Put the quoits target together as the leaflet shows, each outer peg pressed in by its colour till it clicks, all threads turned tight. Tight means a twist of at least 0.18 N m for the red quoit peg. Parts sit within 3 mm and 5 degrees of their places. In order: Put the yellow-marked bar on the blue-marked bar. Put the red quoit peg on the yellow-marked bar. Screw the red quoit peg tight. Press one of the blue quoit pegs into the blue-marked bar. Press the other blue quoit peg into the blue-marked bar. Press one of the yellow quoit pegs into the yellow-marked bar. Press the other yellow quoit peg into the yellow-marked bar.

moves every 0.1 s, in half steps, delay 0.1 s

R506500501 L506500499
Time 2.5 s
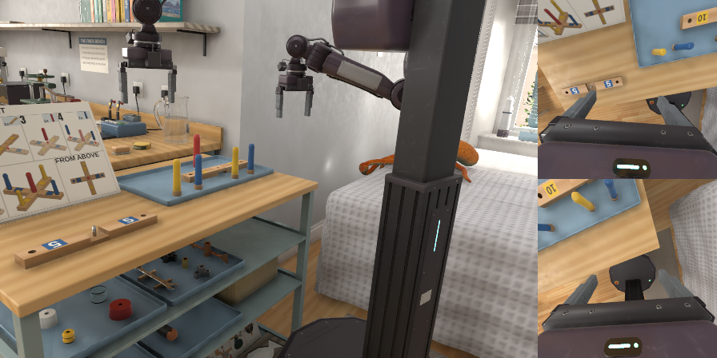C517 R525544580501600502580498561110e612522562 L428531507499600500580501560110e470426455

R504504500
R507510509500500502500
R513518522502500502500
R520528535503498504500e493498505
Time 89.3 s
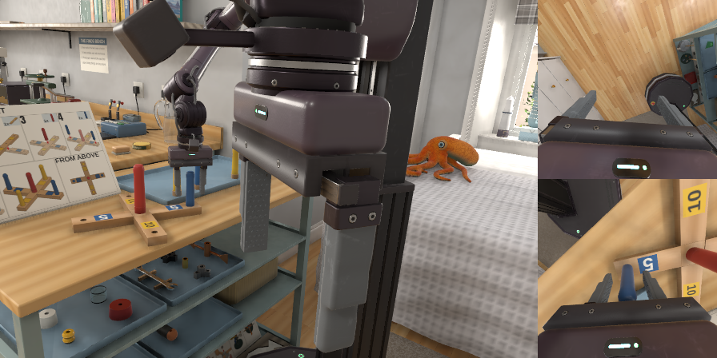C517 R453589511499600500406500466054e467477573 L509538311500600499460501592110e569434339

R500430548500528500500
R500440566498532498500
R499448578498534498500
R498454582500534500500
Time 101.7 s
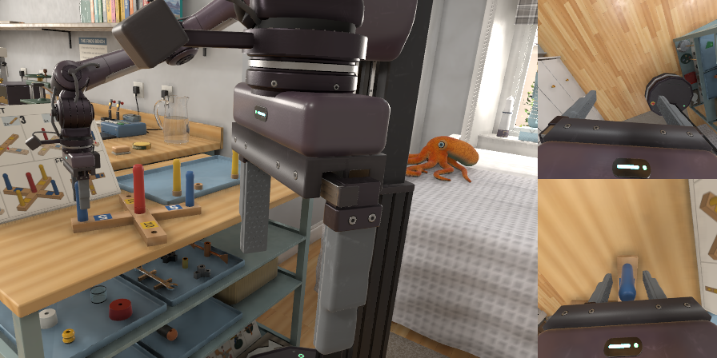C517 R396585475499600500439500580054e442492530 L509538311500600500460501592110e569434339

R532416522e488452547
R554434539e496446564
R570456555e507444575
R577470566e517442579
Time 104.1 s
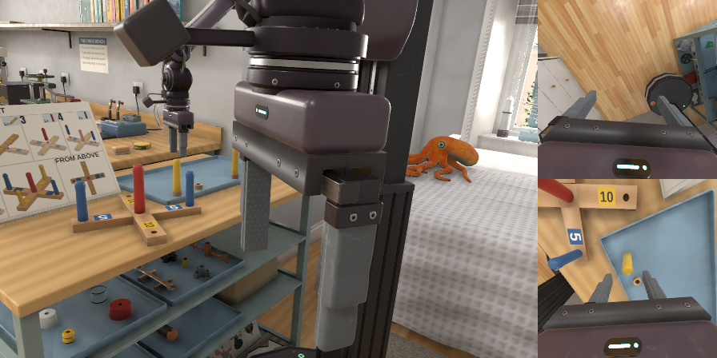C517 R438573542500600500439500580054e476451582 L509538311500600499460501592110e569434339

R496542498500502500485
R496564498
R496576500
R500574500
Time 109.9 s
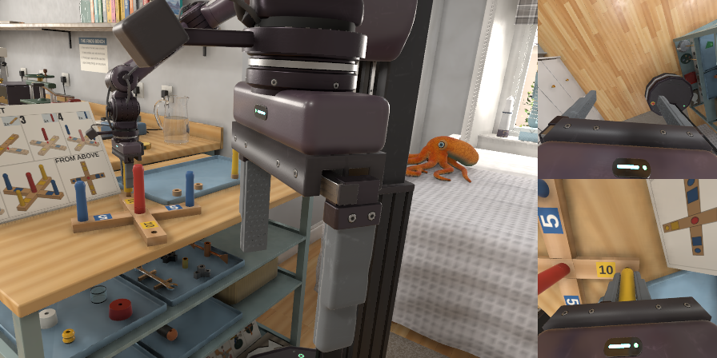C517 R407593521500600500439500580022e452478560 L509538311500600499460501592110e569434339

R502506500
R502506500
R502506500
hold
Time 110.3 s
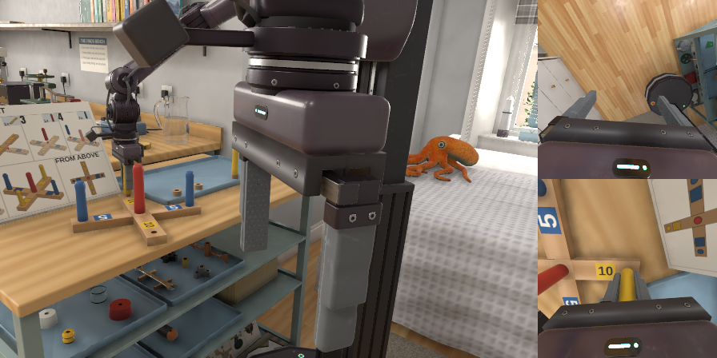C517 R407594522500600500439500580022e451479560 L509538311500600499460501592110e569434339

hold
R502510500
R502516500
R502518500
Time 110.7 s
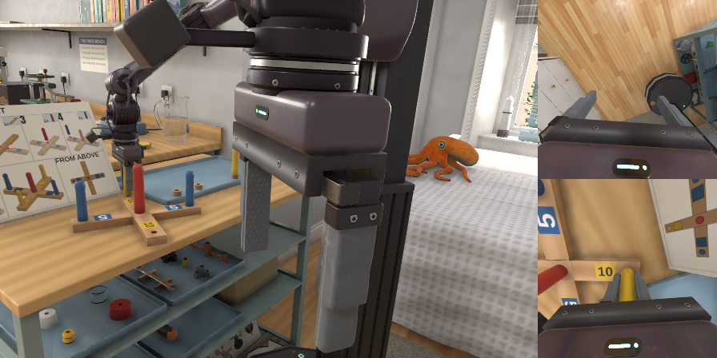C517 R407595522500600500440500580022e451479559 L509538311500600499460501592110e569434339

R502520500
R502524502
R502522502
R502520502
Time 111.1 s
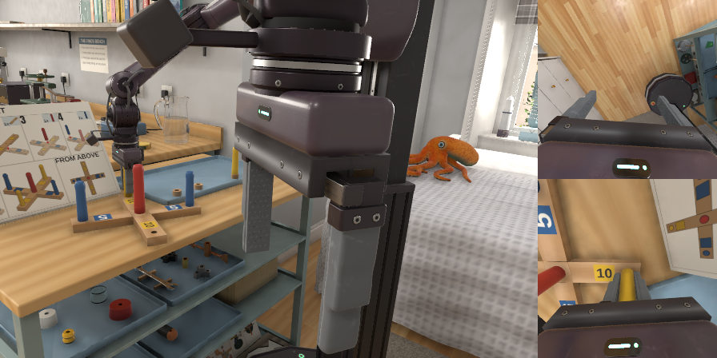C517 R407597522500600500440500580022e451480558 L509538311500600500460500592110e569434339

hold
R502512502
R502502502
R502498500
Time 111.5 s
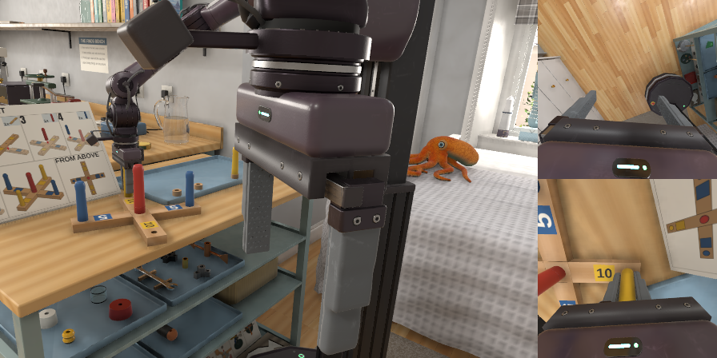C517 R407597522500600500440500580022e451480559 L509538311500600499460501592110e569434339

R502494500
hold
R502492502
hold
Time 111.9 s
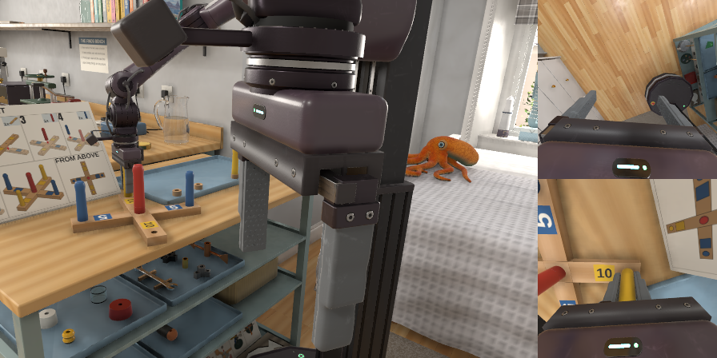C517 R407596521500600500439500580022e451480559 L509538311500600499460501592110e569434339

hold
hold
R502500500
R502504500500500500532
hold
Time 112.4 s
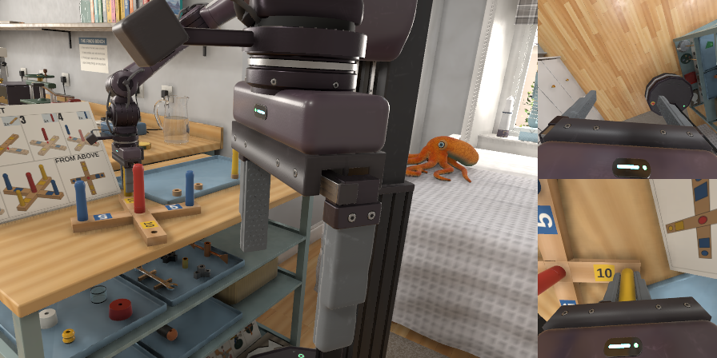C517 R407596522500600500439500580022e451480559 L509538311500600499460501592110e569434339

hold
hold
hold
hold
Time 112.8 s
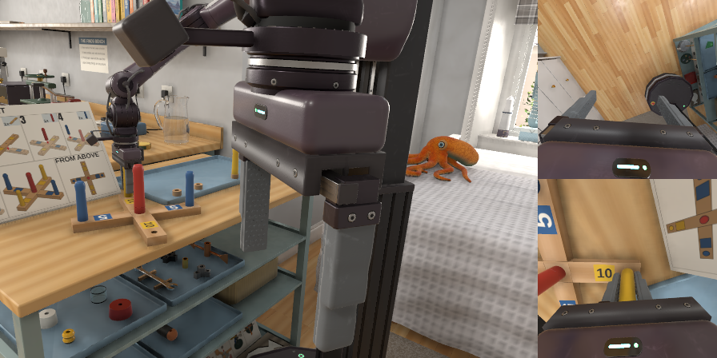C517 R407597521500600500439500580039e451480559 L509538311500600499460501592110e569434339

hold
hold
R500496502
R502478502
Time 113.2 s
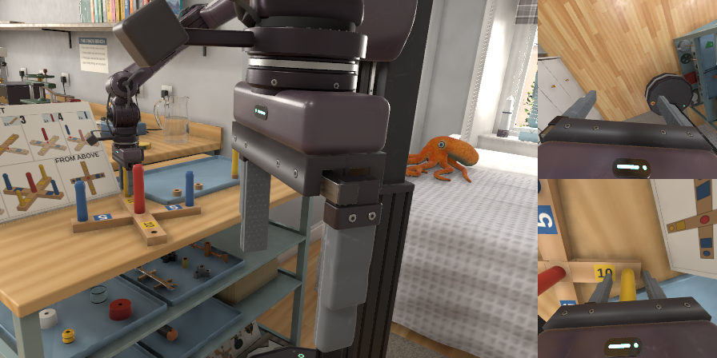C517 R407596521500600500439500580054e451480559 L509538311500600499460501592110e569434339

R505458505
R527450527
R550450552
R564458568
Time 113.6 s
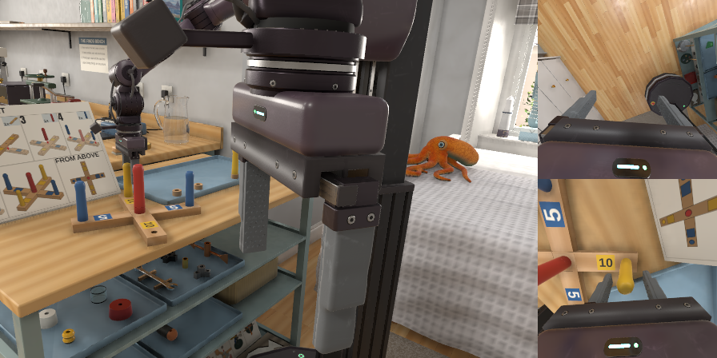C517 R412587527500600501439499580054e457472568 L509538311500600500460501592110e569434339

R570464573
R573470575
R573470575
R571470575
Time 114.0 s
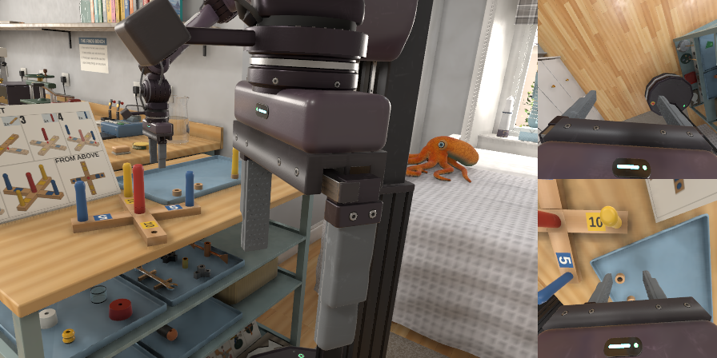C517 R428579543500600500439499580054e469459579 L509538311500600499460501592110e569434339

R571472575
R573474575498502500500
R573474577e559438515
R573474577e557444509
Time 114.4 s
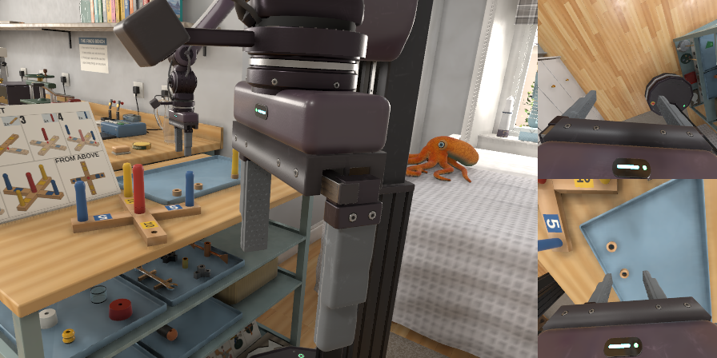C517 R443573560500600500440500580054e482444584 L509538311500600499460501592110e569434339

R573476575e550446502
R575478578e547448498
R573480577
R573484577
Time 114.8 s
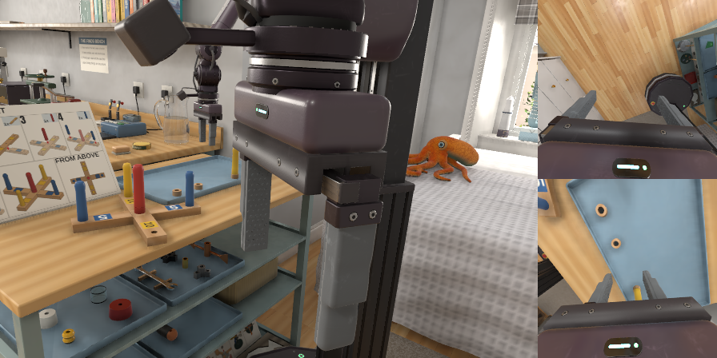C517 R459569577500600500440500580054e493432583 L509538311500600499460501592110e569434339

R575488578
R571494575
R568504571
R548518552
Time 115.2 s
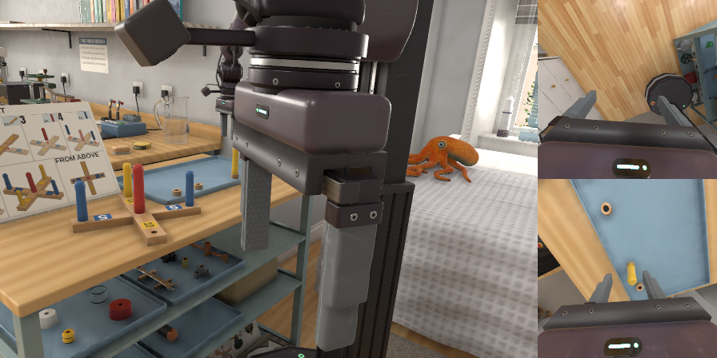C517 R475568593500600500440500580054e497426582 L509538311500600499460501592110e569434339

R528526532
R512524514
R506516503
R502508498
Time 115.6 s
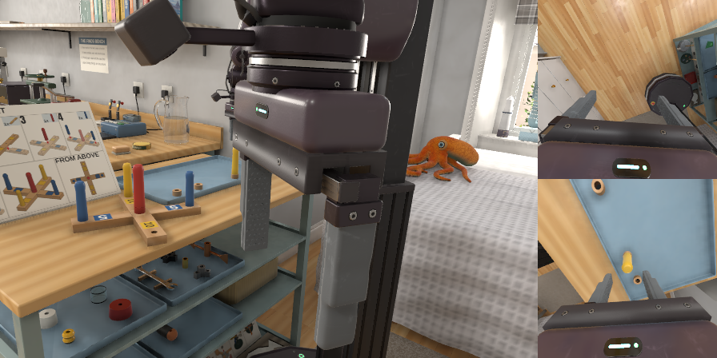C517 R478573597500600499440500580054e495430583 L509538311500600499460501592110e569434339

hold
hold
hold
hold
R496518500
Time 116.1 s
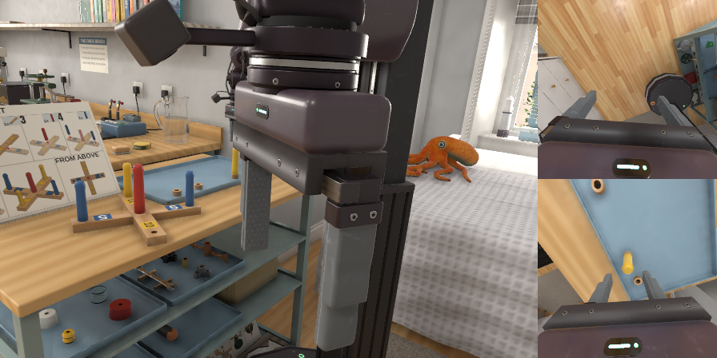C517 R478573597500600500440500580054e495430583 L509538311500600499460501592110e569434339

R494540497500498500485
R494564497
R496578500
R498574500
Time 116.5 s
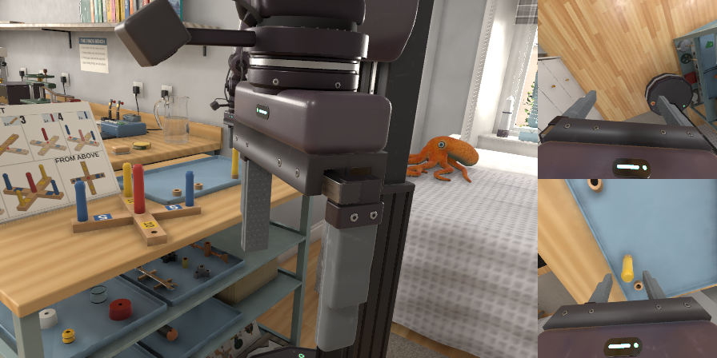C517 R477583596500600500439500580047e487442584 L509538311500600499460501592110e569434339

R500560502e449558492
R502544502e461544491
R504530498e477534493
R502514498e490516497
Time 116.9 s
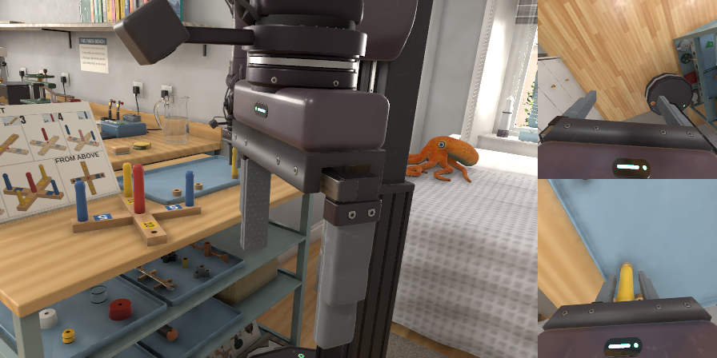C517 R477596597500600499439501580039e478452583 L509538311500600499460501592110e569434339

Re496504498
hold
R502500500500500500461
hold
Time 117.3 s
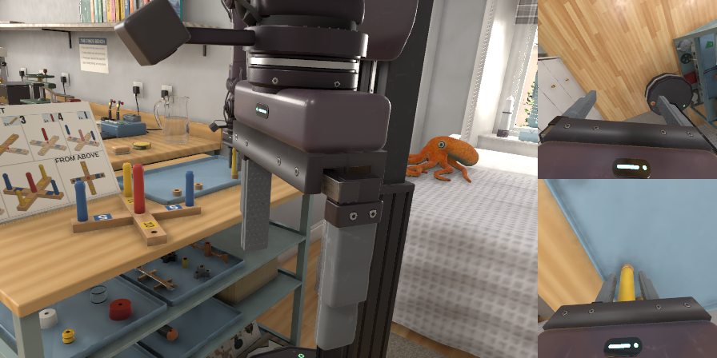C517 R477597596500600500439500580039e478453583 L509538311500600499460501592110e569434339

hold
hold
hold
hold
hold
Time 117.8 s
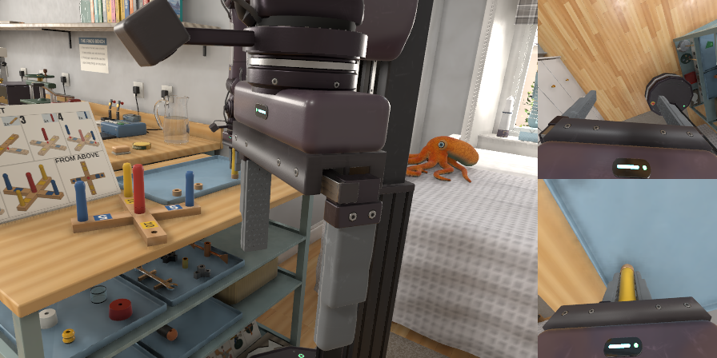C517 R477597596500600500439500580022e478453583 L509538311500600499460501592110e569434339

hold
R502496500
R502484500
R500470502
R500464502
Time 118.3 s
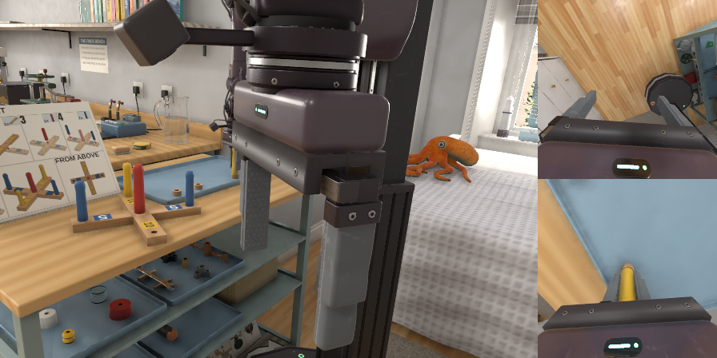C517 R477595596500600500439500580022e480449583 L509538311500600499460501592110e569434339

R502468500
R502482498
hold
hold
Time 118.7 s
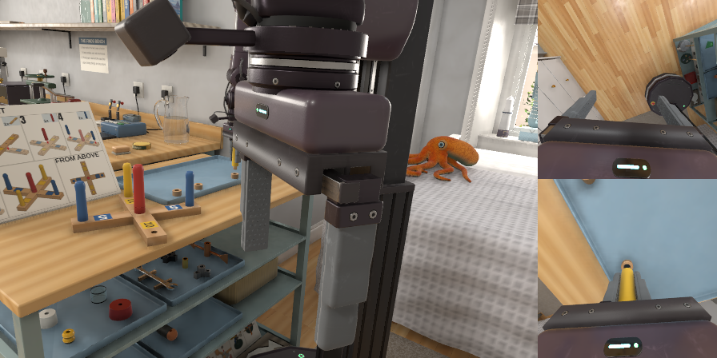C517 R477589596500600500439500580022e482445584 L509538311500600499460501592110e569434339

hold
hold
hold
R504498500
hold
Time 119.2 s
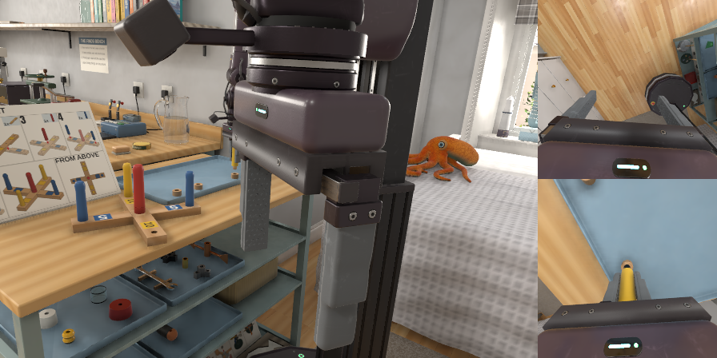C517 R477590596500600500439500580022e482445584 L509538311500600499460501592110e569434339

hold
R502500500
hold
R502498498
R501482488
R501466472
R505460444
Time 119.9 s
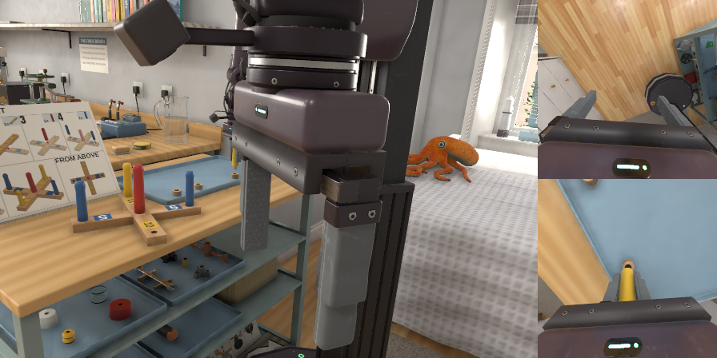C517 R477587595500600500439500580022e485441584 L509538312500600499460501592110e569434339

R502462418
R500466403
R496470399
R492476398
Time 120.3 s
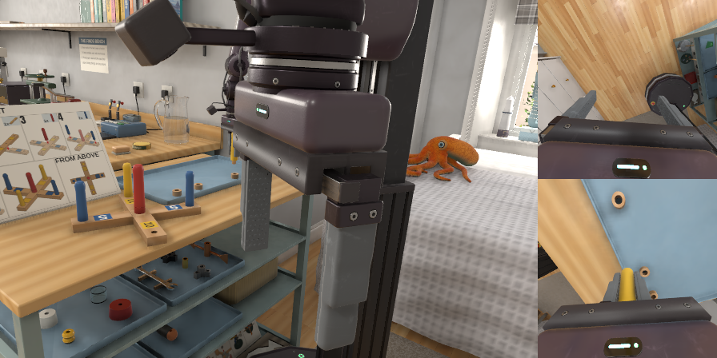C517 R477579576500600500439500580022e489435583 L509538311500600499460501592110e569434339

R490480398
R488482398
R486482398
R484484397
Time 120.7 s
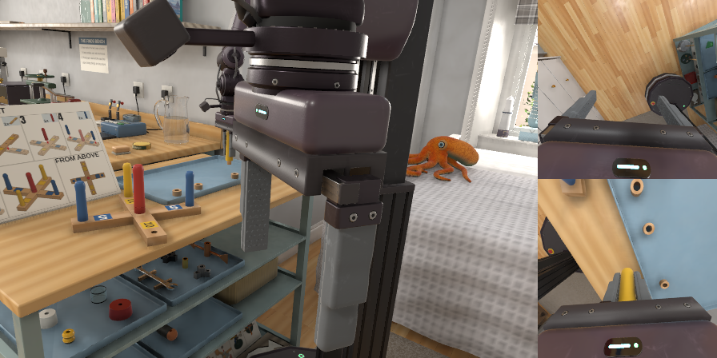C517 R474575554500600500439500579022e487437584 L509538311500600499460501592110e569434339

R482486397
R478488397
R476490398
R476492398
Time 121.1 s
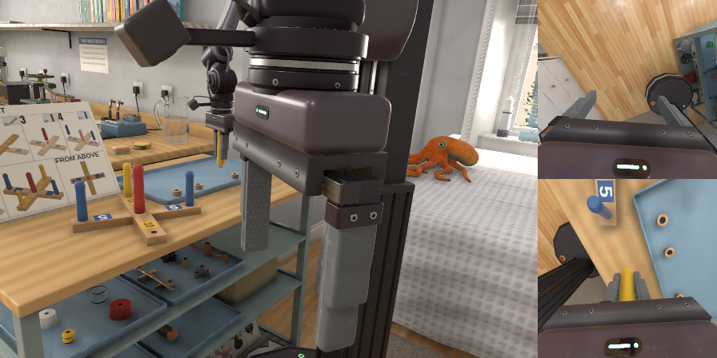C517 R469572531500600500439500579022e478449583 L509538311500600499460501592110e569434339

R474492400
R470494402
R468496401
R467500403e421576424
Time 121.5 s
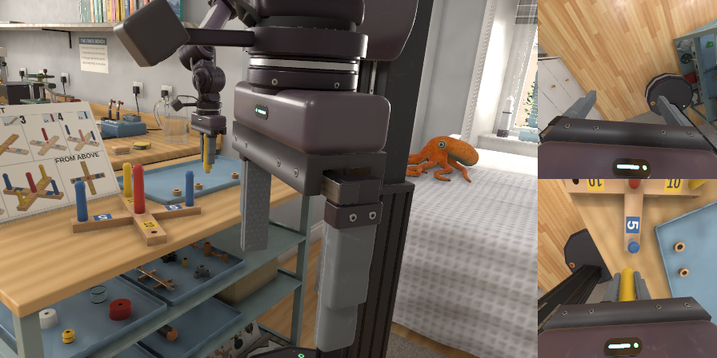C517 R463570508500600499439500579022e463467573 L509538311500600499460501592110e569434339

R463502403e422564414
R461504405
R461510407
R459516408500500500500
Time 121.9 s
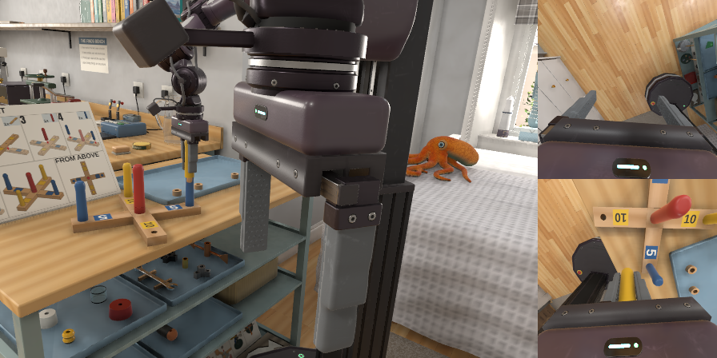C517 R454571487500600500439500580022e448480555 L509538311500600499460501592110e569434339

R456524410
R457538420
R464550435
R477552461
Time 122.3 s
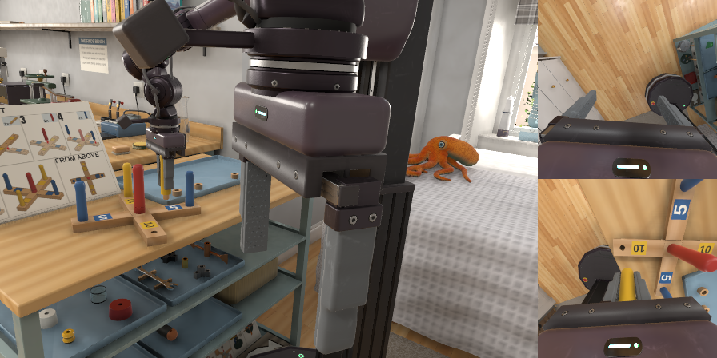C517 R445578467500600500439500580022e442488537 L509538311500600500460501592110e569434339

R488546484
R496534498
R502524502
R502514502e497500492
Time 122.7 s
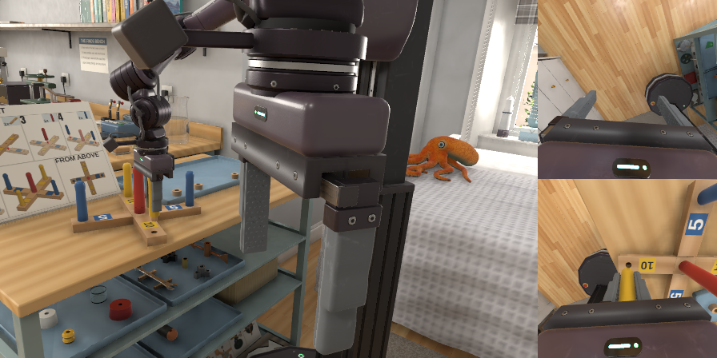C517 R442587463500600500439500580022e443491533 L509538311500600499460501592110e569434339

R500508502
hold
hold
hold
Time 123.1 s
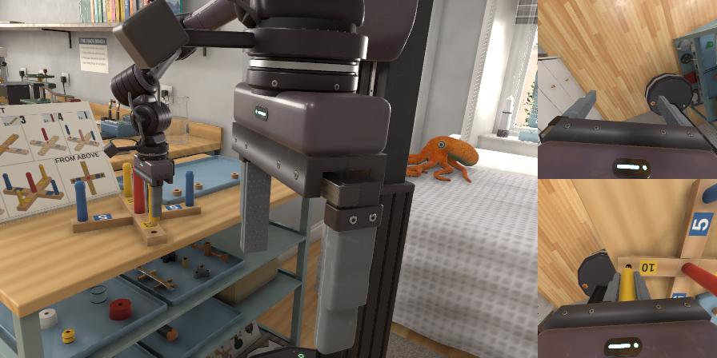C517 R442589463500600500439500580022e442491533 L509538311500600500460501592110e569434339

hold
hold
R502498504
hold
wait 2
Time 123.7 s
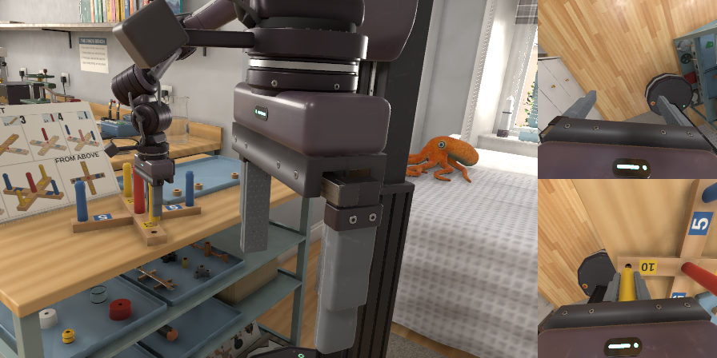C517 R442589464500600500439500580022e442491533 L509538311500600499460501592110e569434339

R498508504
R495516505
R497514506
R500508504
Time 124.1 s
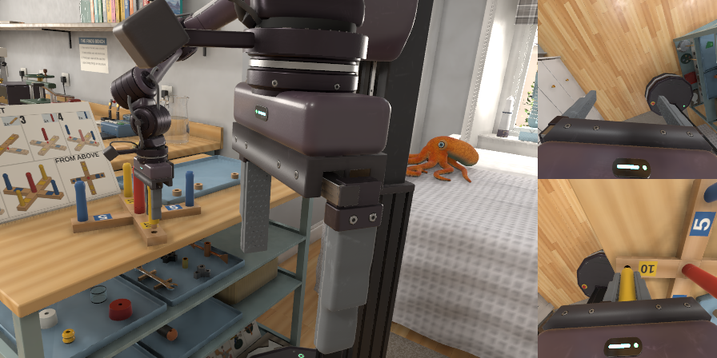C517 R441591464500600500439500580022e443492533 L509538311500600499460501592110e569434339

R500504502
R502502502
R502500502
hold
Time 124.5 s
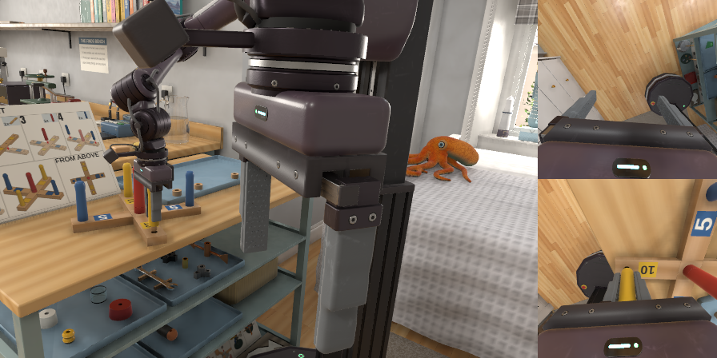C517 R442592464500600500439500580022e443492533 L509538311500600500460501592110e569434339

hold
R500502502
R502506500
R502506500
R502506502
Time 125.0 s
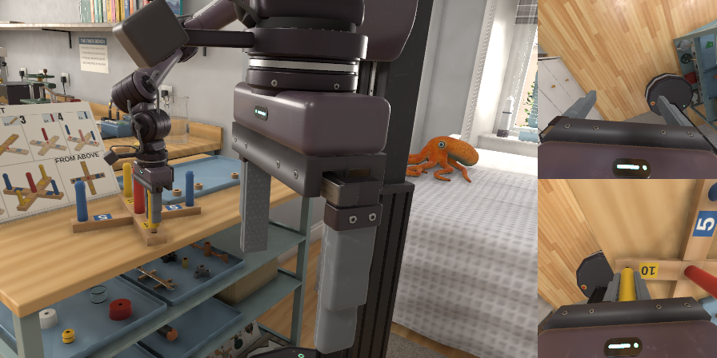C517 R442593464500600500439500580022e443492532 L509538311500600500460501592110e569434339

R502508502
R502508502
hold
hold
